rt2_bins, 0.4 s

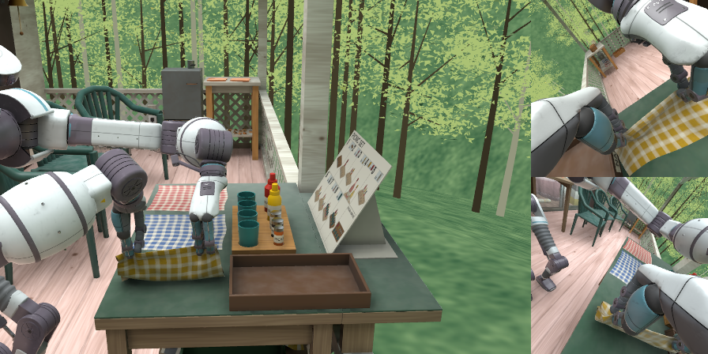R 633 -102 100, -1 0 -100, -28 96 0, 0, tips 21 44 153, 34 57 153, 6 56 153. L 799 -49 100, 1 1 -100, -28 96 0, 0, tips 21 -46 154, 32 -62 155, 6 -59 154. Base. Camera 1215 -1056 633, -24 92 -31, 97 26 1

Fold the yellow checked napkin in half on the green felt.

0 134 111 113 128 128 128 255 128 128 128 128 128 128 128 128 128 134 111 113 128 128 128 255 128 128 128 128 128 128 128 128 128 128 128 128
